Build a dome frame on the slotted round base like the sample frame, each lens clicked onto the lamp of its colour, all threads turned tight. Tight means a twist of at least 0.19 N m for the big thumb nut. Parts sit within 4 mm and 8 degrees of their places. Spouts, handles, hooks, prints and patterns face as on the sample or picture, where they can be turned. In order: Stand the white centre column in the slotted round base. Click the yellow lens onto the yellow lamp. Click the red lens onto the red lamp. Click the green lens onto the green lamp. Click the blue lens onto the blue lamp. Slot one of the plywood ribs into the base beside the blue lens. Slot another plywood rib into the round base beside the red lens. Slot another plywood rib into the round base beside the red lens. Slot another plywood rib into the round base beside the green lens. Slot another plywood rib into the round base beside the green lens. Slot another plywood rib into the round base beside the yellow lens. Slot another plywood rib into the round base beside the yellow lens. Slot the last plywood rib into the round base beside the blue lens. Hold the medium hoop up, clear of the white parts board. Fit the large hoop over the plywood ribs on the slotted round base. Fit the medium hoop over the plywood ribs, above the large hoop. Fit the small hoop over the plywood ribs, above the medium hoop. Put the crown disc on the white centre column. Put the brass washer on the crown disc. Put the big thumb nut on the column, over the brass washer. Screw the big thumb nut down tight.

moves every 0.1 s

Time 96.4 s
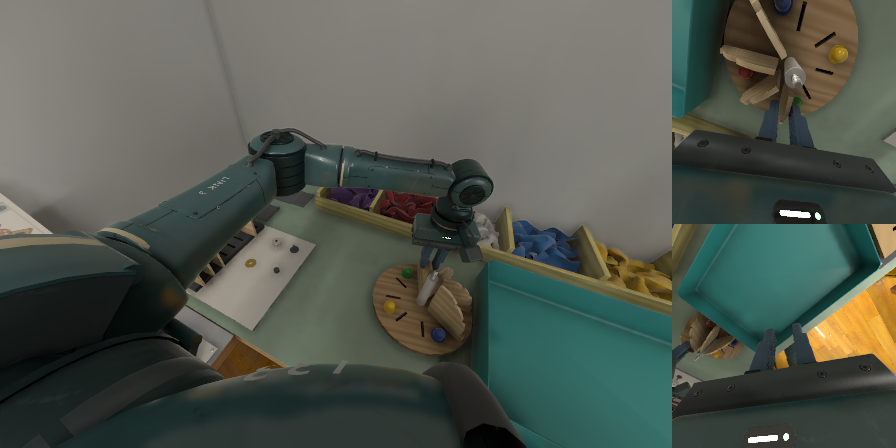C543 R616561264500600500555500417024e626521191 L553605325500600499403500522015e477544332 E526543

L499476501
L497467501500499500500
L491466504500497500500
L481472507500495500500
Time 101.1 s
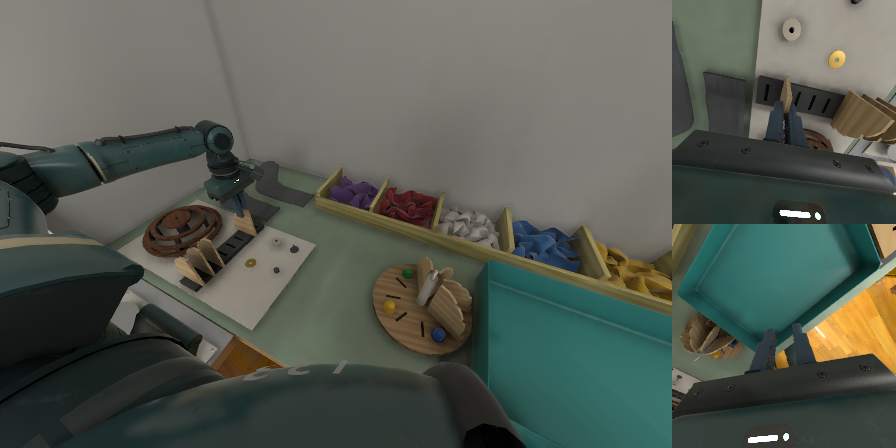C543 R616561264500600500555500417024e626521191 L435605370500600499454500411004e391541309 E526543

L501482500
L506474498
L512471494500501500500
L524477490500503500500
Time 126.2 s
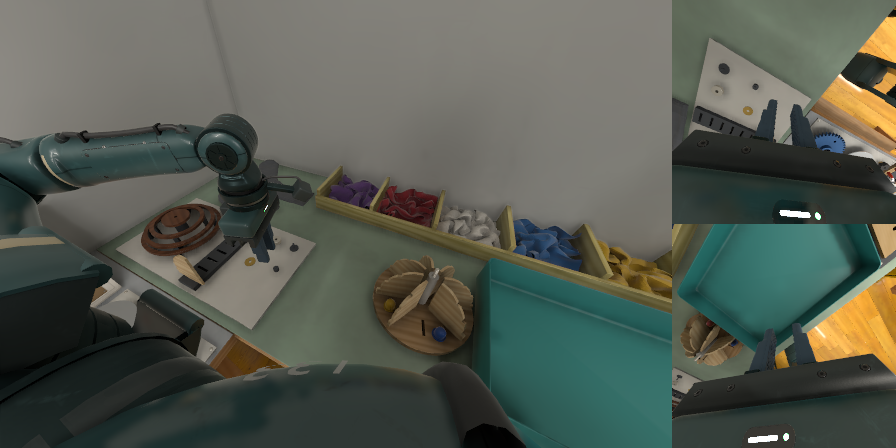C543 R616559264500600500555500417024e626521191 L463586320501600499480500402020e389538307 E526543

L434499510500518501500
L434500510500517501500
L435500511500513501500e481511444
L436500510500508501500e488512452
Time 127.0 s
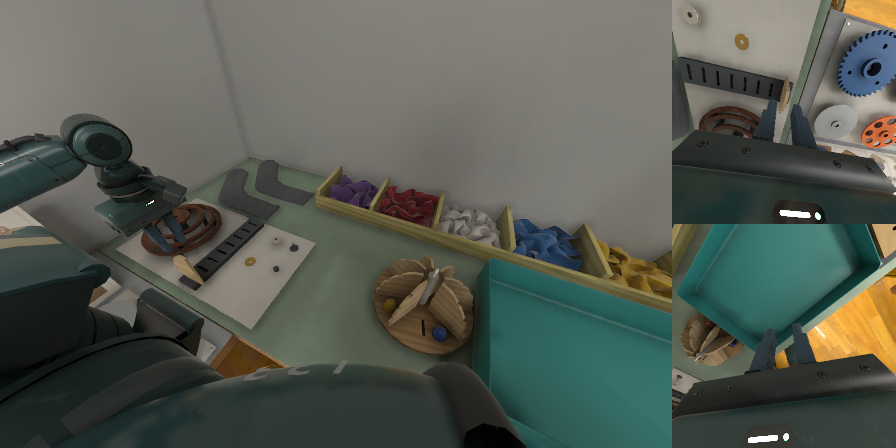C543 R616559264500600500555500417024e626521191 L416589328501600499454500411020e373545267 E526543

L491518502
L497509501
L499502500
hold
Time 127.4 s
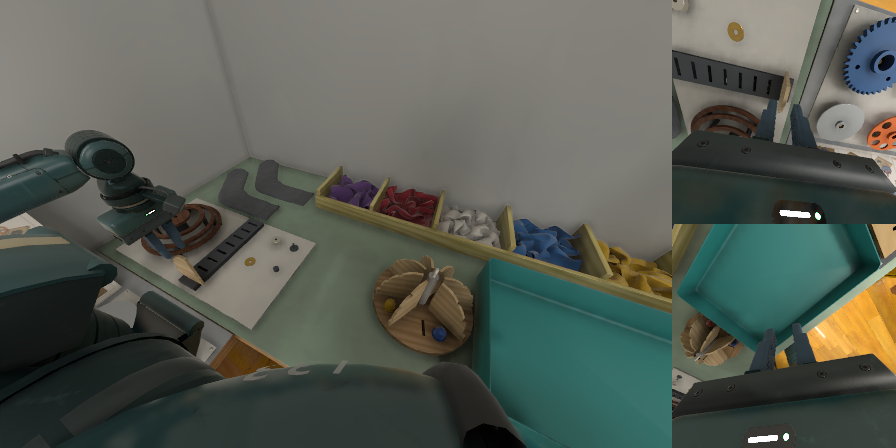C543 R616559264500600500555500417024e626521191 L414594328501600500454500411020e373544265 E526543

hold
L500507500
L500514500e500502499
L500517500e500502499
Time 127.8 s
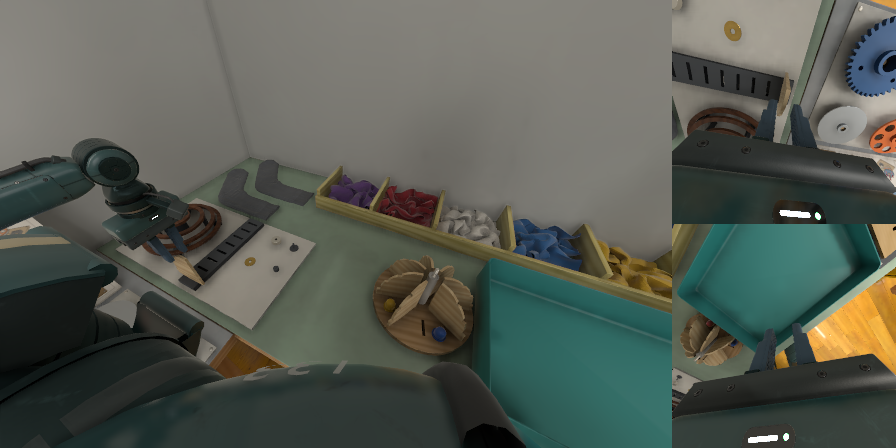C543 R616559264500600500555500417024e626521191 L414598328500600499454500411020e373544265 E526543

L500517500e500501499
L500514500
L500508501
L500504500
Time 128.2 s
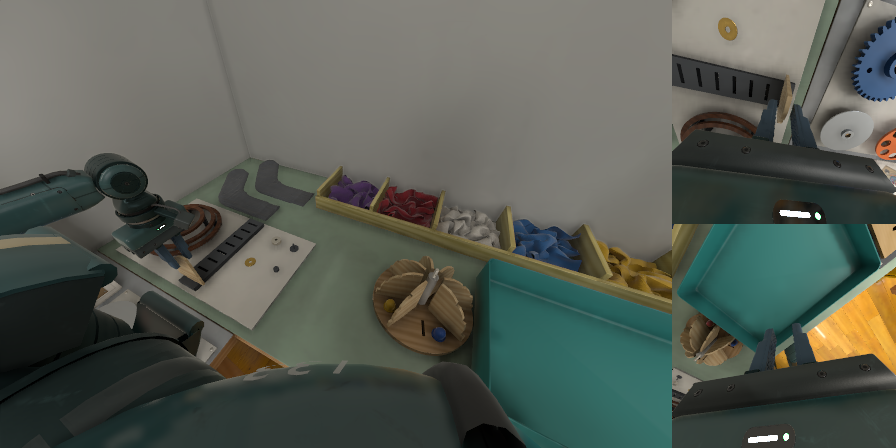C543 R616559264500600500555500417024e626521191 L414603328500600500454500411020e373545265 E526543

hold
hold
L500499500500500500480
hold
hold
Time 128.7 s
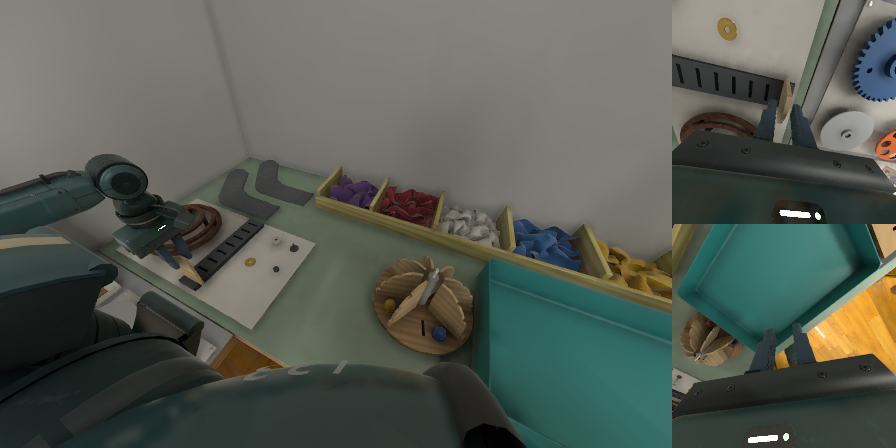C543 R616559264500600500555500417024e626521191 L414603328500600500454500411020e373545265 E526543

hold
hold
hold
hold
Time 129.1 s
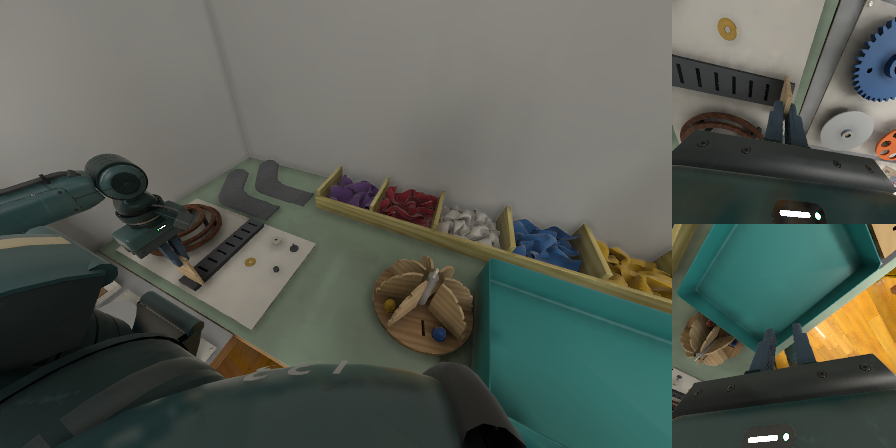C543 R616559264500600500555500417024e626521191 L414603328500600500454500411005e373545265 E526543

hold
hold
hold
L500491500
L501482500
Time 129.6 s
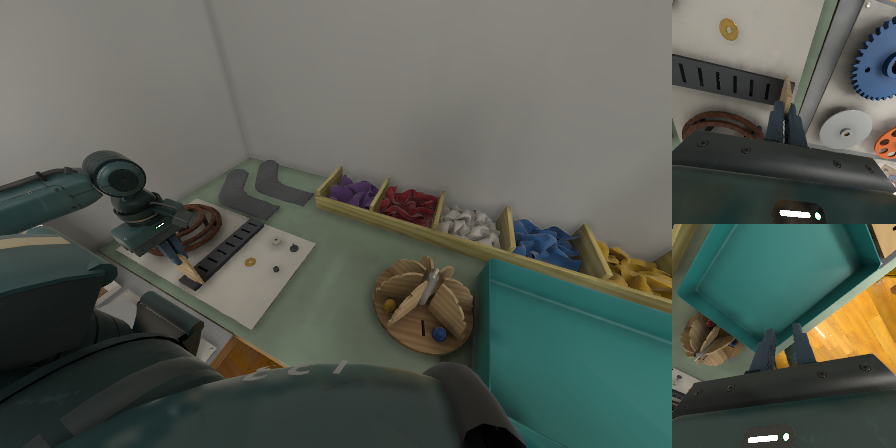C543 R616559264500600500555500417024e626521191 L414601328501600500454500411004e373545265 E526543

L507473498500498500500
L515470497500495500500
L528475495500491500500e503501519
L541483493499486500500e503500527
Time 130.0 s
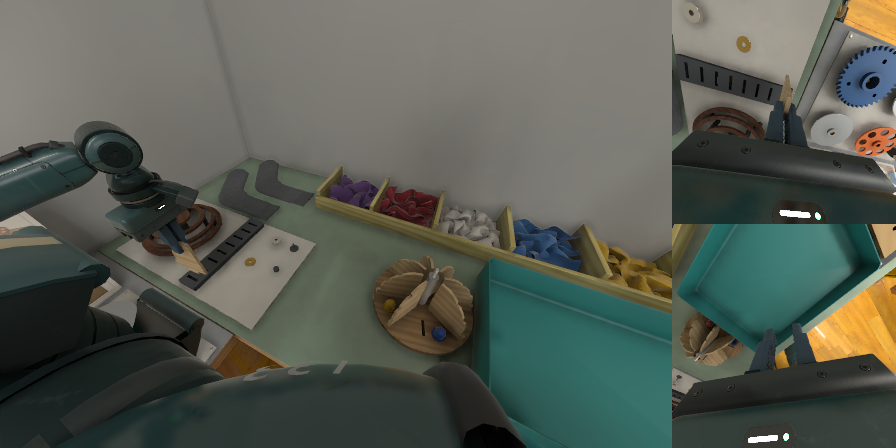C543 R616559264500600500555500417024e626521191 L423590327500600500463500407004e373545269 E526543

L554488491500480500500e507495539
L562489489500475500500e512491550
L565489488500470499500
L566489488500468499500
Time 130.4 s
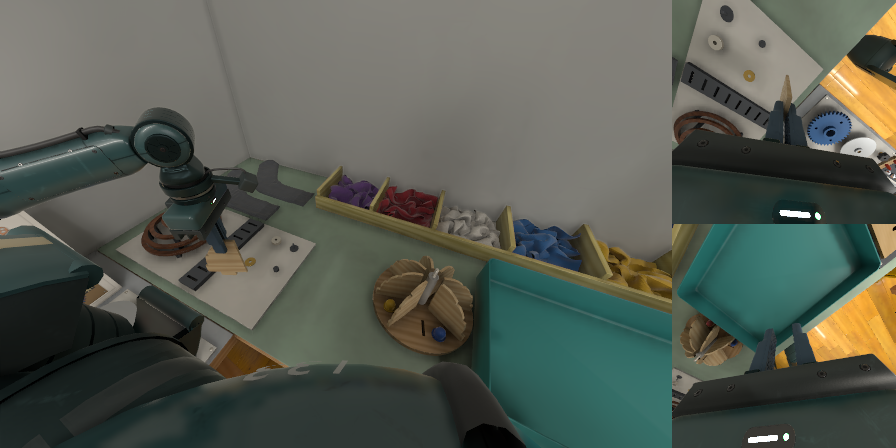C543 R616559264500600500555500417024e626521191 L448585321500600500501500400004e378541289 E526543

L566489488500467499500
L567489488499465499500
L567488488499464498500e557479560
L567488488500464498500e562476552
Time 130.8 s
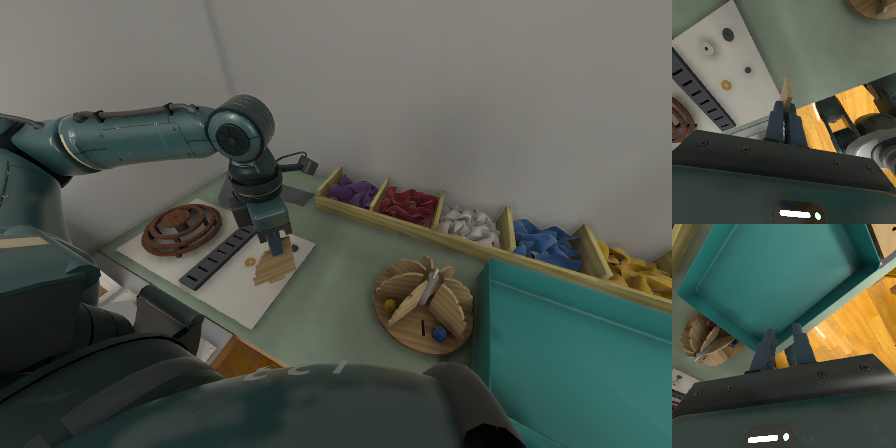C543 R616559264500600500555500417024e626521191 L476580316499600499549500413004e398534316 E526543

L567488489500465499500
L567488488499466499500
L567488488499467499500
L567488488500469499500
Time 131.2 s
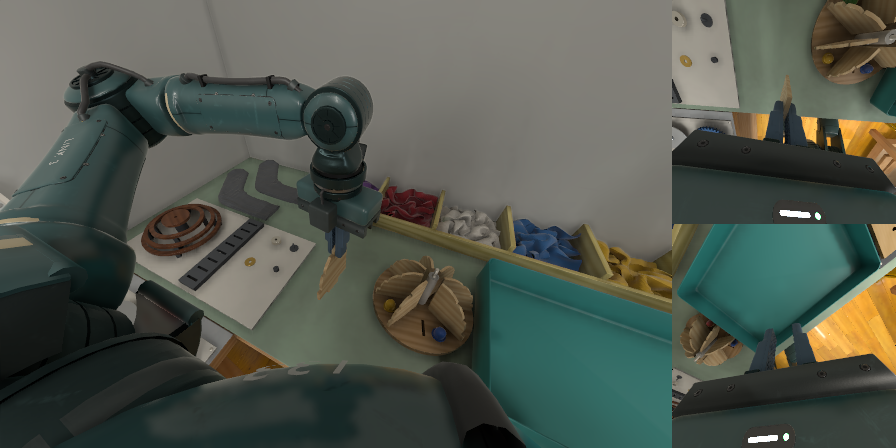C543 R616559264500600499555500417024e626521191 L504575310499600499584500446004e428524332 E526543

L568488489500472499500e571479508
L567488489500475499500e568480500
L565489489500482499500e564485495
L561490489500489499500e559491491
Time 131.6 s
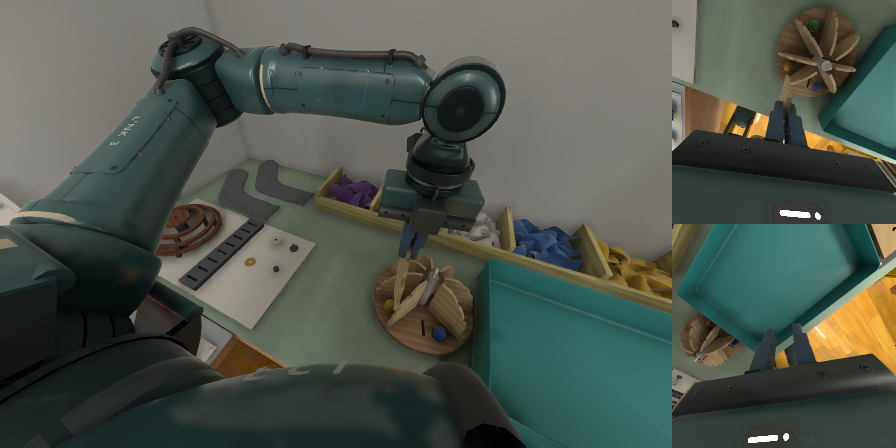C543 R616559264500600500555500417024e626521191 L531570305498600499597501475004e458517333 E526543

L552498492e548497490
L540509494e536504492
L527523497e525511496
L516537499e515516500
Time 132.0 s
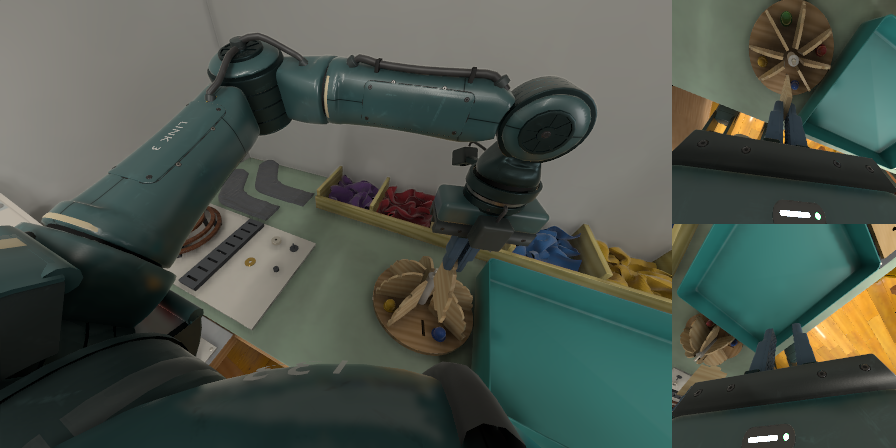C543 R616559264500600500555500417024e626521191 L546576302499600499597501477004e475518329 E526543

L507550501500499499500
L502556501
L500548500
L500533500
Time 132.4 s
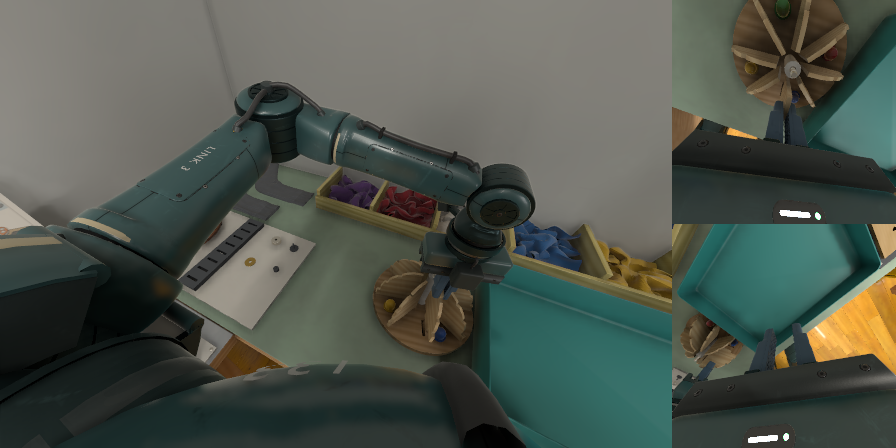C543 R616559264500600500555500417024e626521191 L547597302500600499597500478004e478528330 E526543

L500516500
hold
hold
hold
L500502500
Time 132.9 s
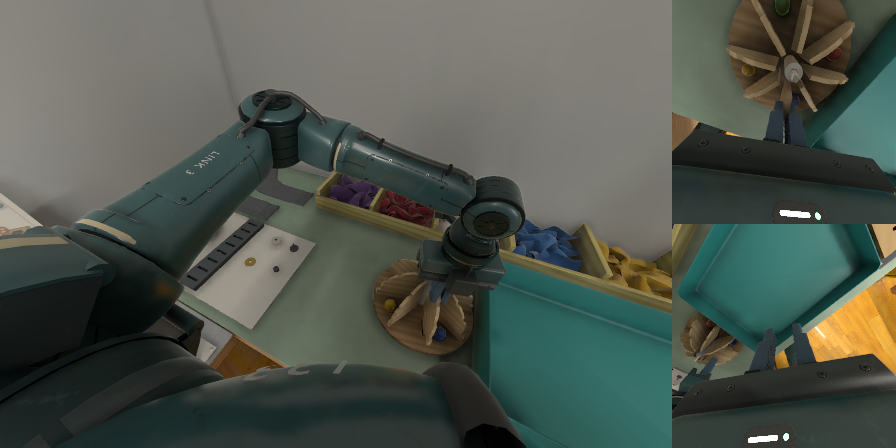C543 R616559264500600500555500417024e626521191 L547600302500600499597500478004e478531331 E526543

L500504500
L500505500
L500506500
L500507500
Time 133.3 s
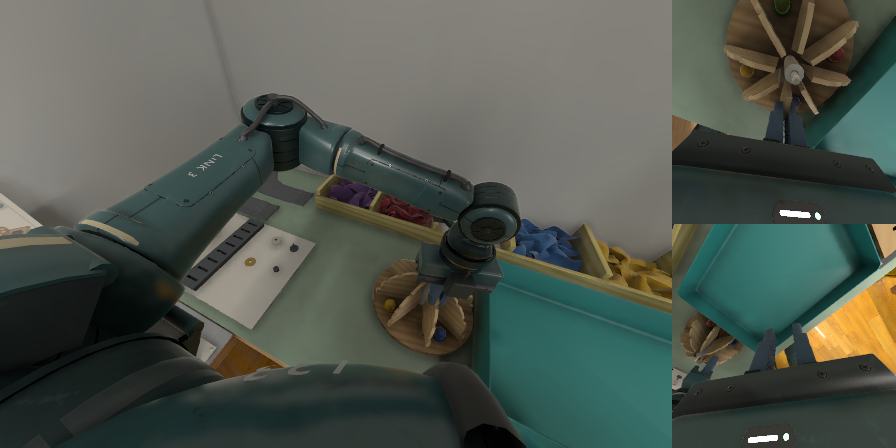C543 R616559264500600500555500417024e626521191 L547602302500600499597500478004e479532331 E526543

L500507500
L500507501
L500506501
hold
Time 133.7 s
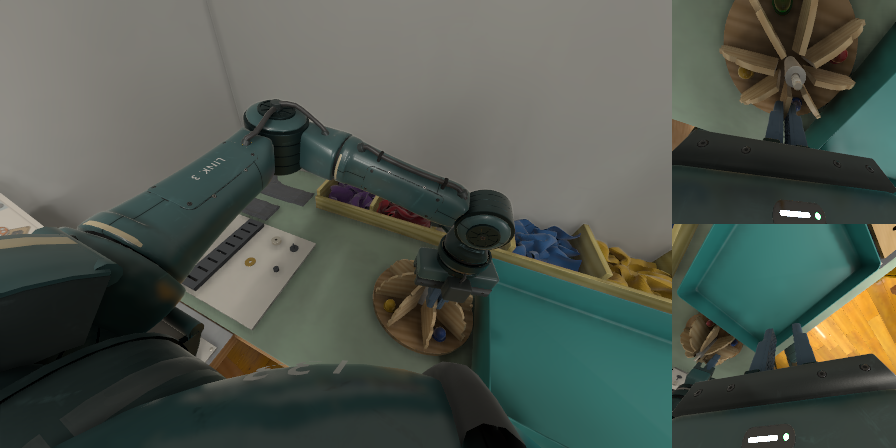C543 R616559264500600500555500417024e626521191 L547605302500600499597500478004e479533331 E526543

L500501500
hold
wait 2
L500500500500500500511
hold
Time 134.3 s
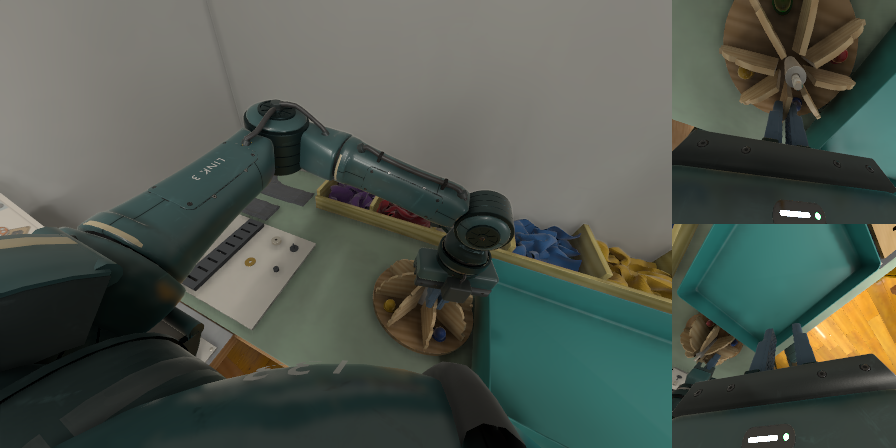C543 R616559264500600500555500417024e626521191 L547605302500600499597500478011e479534331 E526543

hold
hold
L500499500
L500491500
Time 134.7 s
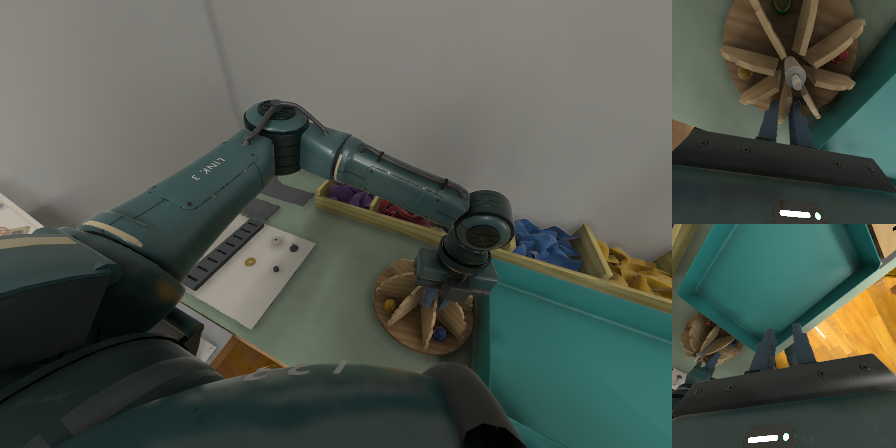C543 R616559264500600500555500417024e626521191 L547604302500600499597500478015e479534331 E526543

L500482500
L498471501e496481499
L494464503
L484468508
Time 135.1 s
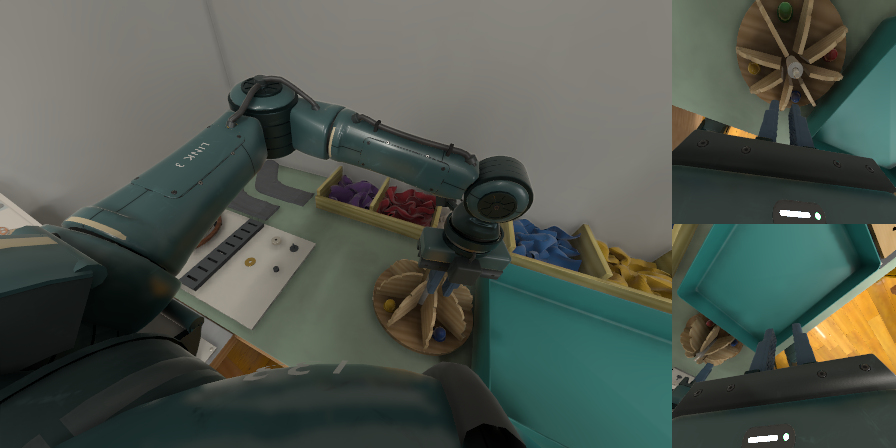C543 R616559264500600500555500417024e626521191 L545592303500600499597500478015e476527331 E526543

L474480513
L461493519
L451502524500499500504
L444506527e439503506
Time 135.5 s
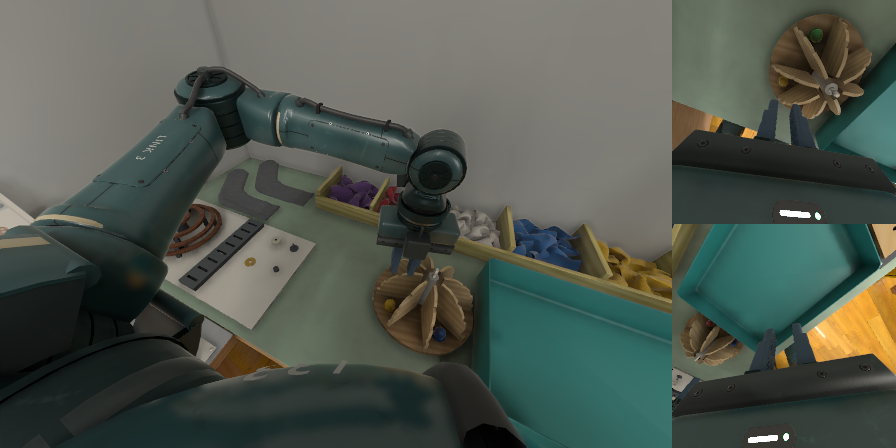C543 R616559264500600500555500417024e626521191 L528589312500600499598499479019e459525335 E526543

L441507528e435504501
L440507529500499501500e435505495
L440508529
L440507529500499501500
